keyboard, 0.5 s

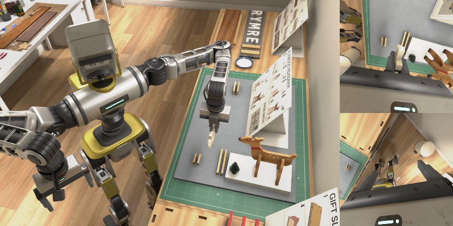R -326 740 422, 0 100 0, -81 0 -58, 110. L 117 929 803, -1 100 -1, 96 0 -29, 10. Base. Camera 1141, -5 72 70, 100 7 0

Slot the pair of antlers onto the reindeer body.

L> d79 r72 s27 x9
